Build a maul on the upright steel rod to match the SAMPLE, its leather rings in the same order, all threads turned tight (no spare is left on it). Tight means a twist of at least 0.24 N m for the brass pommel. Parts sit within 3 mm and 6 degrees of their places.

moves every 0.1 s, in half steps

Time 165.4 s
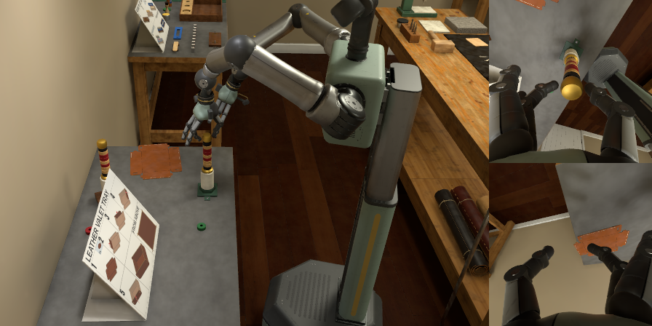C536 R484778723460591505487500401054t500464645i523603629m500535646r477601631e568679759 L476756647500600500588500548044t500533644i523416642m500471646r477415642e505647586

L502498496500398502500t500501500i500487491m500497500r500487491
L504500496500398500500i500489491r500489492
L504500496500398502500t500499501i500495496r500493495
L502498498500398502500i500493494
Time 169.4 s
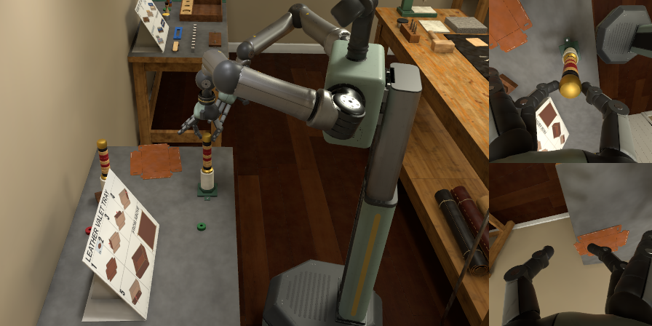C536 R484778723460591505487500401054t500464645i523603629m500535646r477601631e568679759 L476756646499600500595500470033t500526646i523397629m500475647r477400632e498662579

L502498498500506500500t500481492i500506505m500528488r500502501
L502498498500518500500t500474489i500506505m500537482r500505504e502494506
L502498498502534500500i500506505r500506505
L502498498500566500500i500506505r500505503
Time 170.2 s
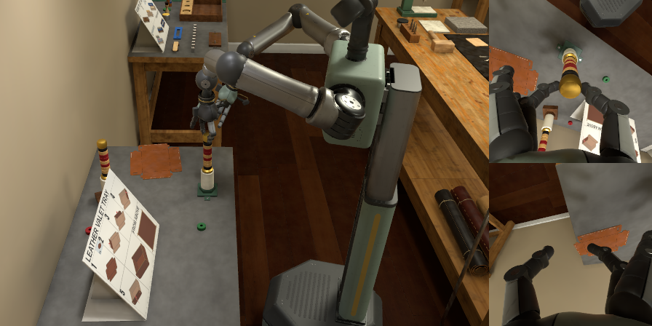C536 R484778723460591505487500401054t500464645i523603629m500535646r477601631e568679759 L476756647499600500536500407029t500524644i523412640m500477646r477412640e500656581

L504496498500610498500i500507504r500504502
L504498496500610498500i500507504r500505502e515472517
L504496496500608500500
L502496496500610500500i500504502r500504502
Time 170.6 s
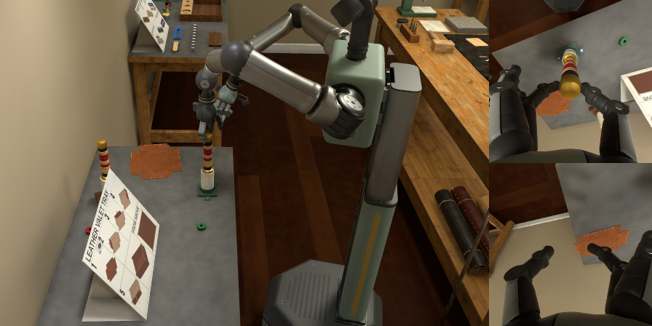C536 R484778723460591505487500401054t500464645i523603629m500535646r477601631e568678759 L476756647499600500455500410029t500524644i523420644m500477646r477419643e503649584

L502498496500610498500r500504502e508490512
L502498496500608500500e502500506
L504496496500608500500e500502504
L502496496500610500500e498504504
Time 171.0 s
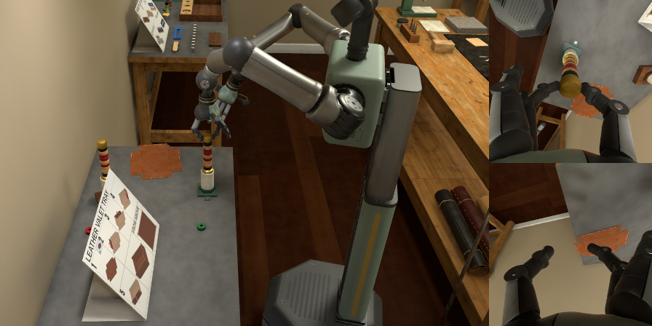C536 R484778723460591505487500401054t500464645i523603629m500535646r477601631e568679759 L476756646500600500404500472029t500523644i523422645m500477646r477422645e504647585

L502498496500610500500e498504506
L502498496500608500500e500502506
L502496496500610500500e500504506
L502496498500610500500e500504504
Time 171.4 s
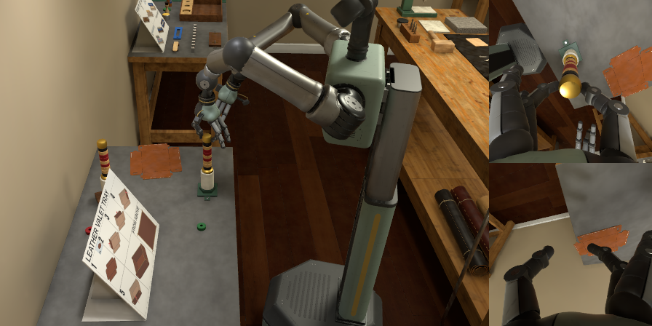C536 R484778723460591505487500401054t500464645i523603629m500535646r477601631e568679759 L476756646500600500415500552029t500523644i523422645m500477646r477422645e504647585

L502498498500608498500e498504506
L502498496500608500500e498502506
L502498496500610500500e500502504
L502496496500610500500e500504504
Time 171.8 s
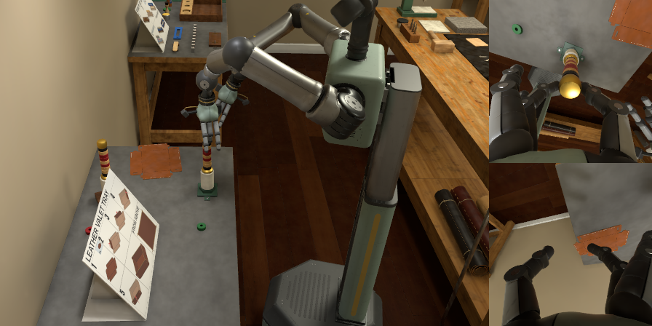C536 R484778723460591505487500401054t500464645i523603629m500535646r477601631e568679759 L476756646500600500480500598029t500523644i523422645m500477646r477422645e504647585

L500496496500610500500e498506504
L500498498500610500500e496508504
L500498498500608498500e500502508
L502496498500610498500e502500508
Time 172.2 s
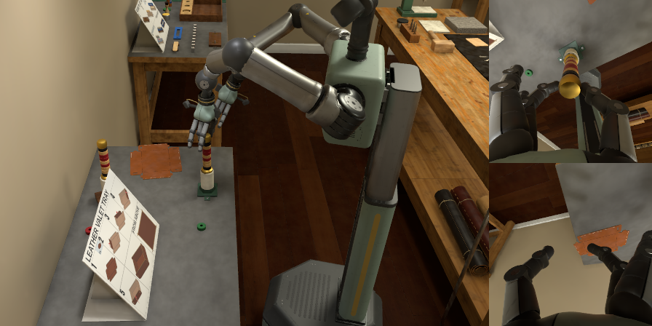C536 R484777723460591505487500401054t500464645i523603629m500535646r477601631e568678759 L476756646500600500559500580029t500523644i523422645m500477646r477422645e504647585

L502496498500608500500
L502498498500610500500
L502496498500602500500
L502496498500562500500
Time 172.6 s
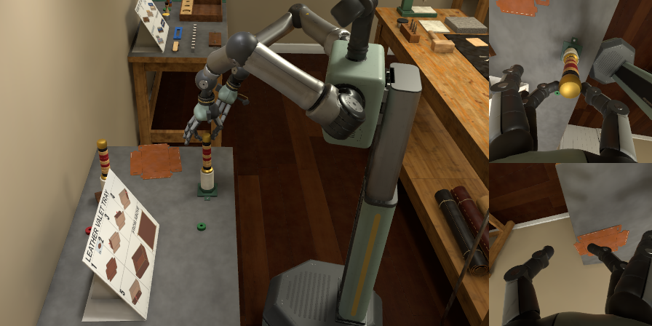C536 R484778723460591505487500401054t500464645i523603629m500535646r477601631e568679759 L476757646500600500599500513029t500523644i523422645m500477646r477422645e507643588

hold
Lt500478491i500501500m500533484
Lt500485495i500502501m500525491r500502501
Lt500490497i500502501m500518494
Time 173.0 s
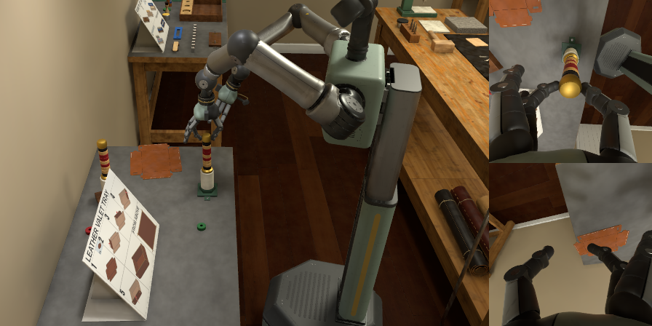C536 R484778723460591505487500401054t500464645i523603629m500535646r477601631e568679759 L476756646500600500600500504030t500524645i523423646m500477646r477423646e508643588

Li500501500r500501500
Lm500518494
L502496498i500499499
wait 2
Lt500494498m500509497
L502496498500498500500t500499500i500501500m500501500
Lt500501500m500499500
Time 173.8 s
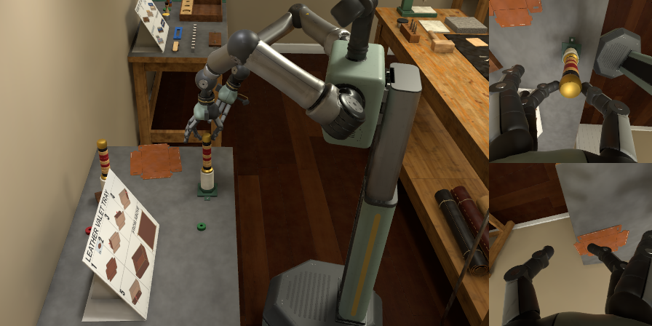C536 R484778723460591505487500401054t500464645i523603629m500535646r477601631e568679759 L476756646500600500600500505031t500525645i523423645m500476646r477424645e508643588

L502496498500494500500
L502498496500482500500t500501500m500500499
L502498496502466500500t500501500m500499500
L502498496502434502500t500505500i500498500m500495500r500498499
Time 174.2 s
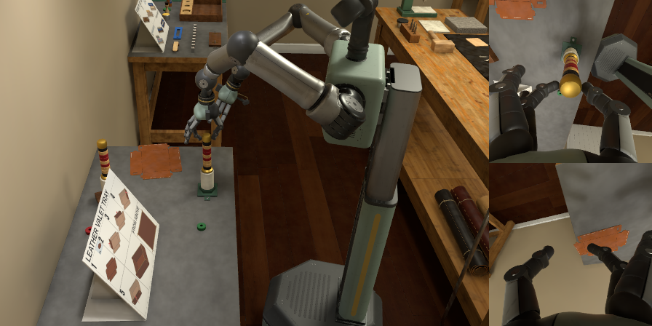C536 R484778723460591505487500401054t500464645i523603629m500535646r477601631e568679759 L476756646500600500598500518034t500527645i523424645m500475646r477424645e507644587

L502500496500406502500t500509499i500489495m500493500r500488494
L504500498500394500500t500509499i500482490r500486493
L504500498500390500500t500504500i500486492m500497500r500483490
L504498496500392500500i500487491r500485490
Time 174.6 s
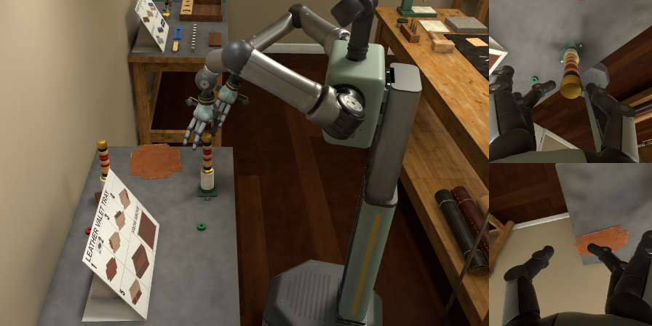C536 R484778723460591505487500401054t500464645i523603629m500535646r477601631e568679759 L476756646500600500558500581049t500535645i523409638m500468646r477410639e503649584

L504498496500390502500t500499500i500491493r500489491
L504498498500392502500t500499500i500492494r500493494
L504500498500390500500
L504500498500390500500i500496497r500496496
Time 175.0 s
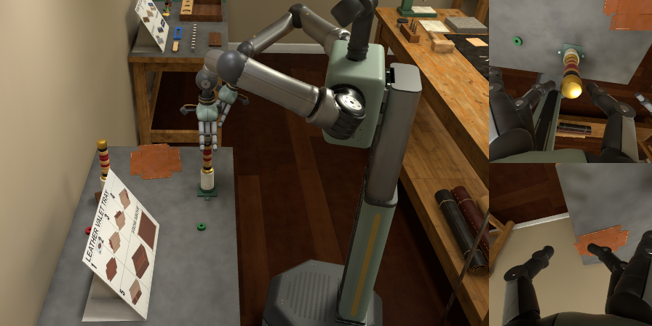C536 R484778723460591505487500401054t500464645i523603629m500535646r477601631e568679759 L476756646500600500479500598048t500534645i523399630m500468646r477401632e500656580

L504500498500392502500r500496496
L502498498500390502500e494518500
L502498498500390500500e500502506
L502498498500392500500e502496508
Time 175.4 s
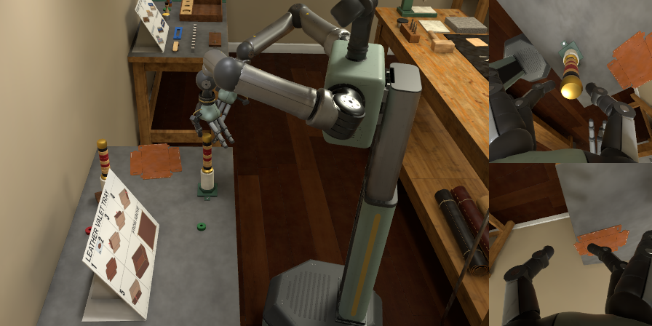C536 R484778723460591505487500401054t500464645i523603629m500535646r477601631e568679759 L476756646500600500413500550048t500534645i523397629m500468646r477401633e498659579

L504498498500392502500e500502506
L502498498500392502500e500502506
L502498498500390500500e498508504
L502498498500390500500e500500506
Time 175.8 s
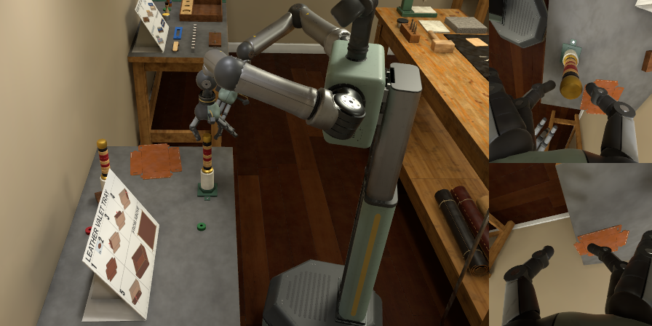C536 R484778723460591505487500401054t500464645i523603629m500535646r477601631e568679759 L476756647500600500404500471048t500534645i523397629m500468646r477401633e498660580

L502500498500390500500e500502504
L502498498500390502500e500502506
L502498498500392502500e498508502
L500498498500390502500e500502504
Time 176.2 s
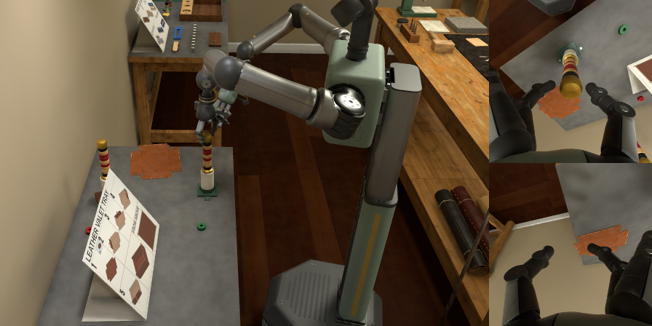C536 R484778723460591505487500401054t500464645i523603629m500535646r477601631e568678759 L476756647499600500457500410048t500534645i523397629m500468646r477401633e498660580

L500500496500390500500e500502504
L502498496500390500500e500502504
L502498496500390502500e500502502
L502498496500390502500e500502502
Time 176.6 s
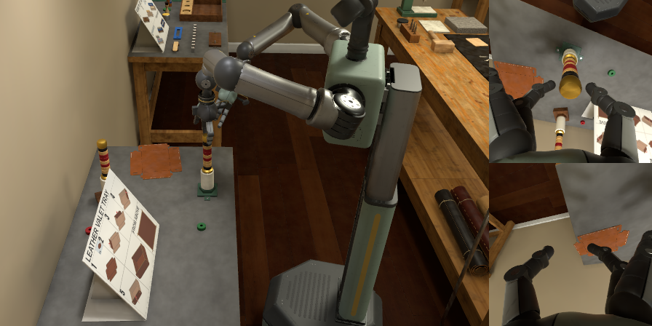C536 R484778723460591505487500401054t500464645i523603629m500535646r477601631e568679759 L476756647500600500538500408048t500534645i523397629m500468646r477401633e498660580

L502498496500392502500
L502498498500392502500e498508500
L502500498502398500500e500502502
L502498498500436500500
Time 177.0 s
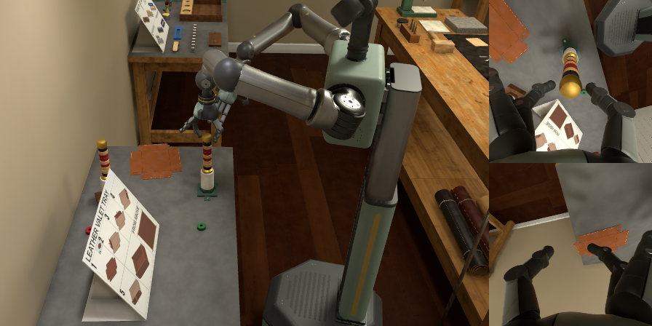C536 R484778723460591505487500401054t500464645i523603629m500535646r477601631e568679759 L476756647500600500593500463048t500534645i523397629m500468646r477401633e498661580

L502498498500476500500
hold
hold
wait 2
L502500496
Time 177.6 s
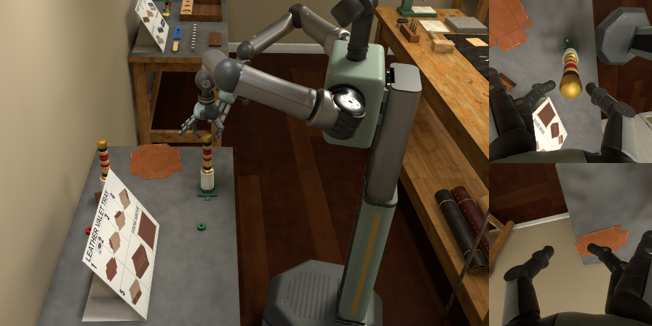C536 R484778723460591505487500401054t500464645i523603629m500535646r477601631e568679759 L476756647500600500596500473048t500534645i523397629m500468646r477401633e498661580

hold
L502500496
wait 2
L502498498500502500500t500498500m500501500
Lt500495500m500505500
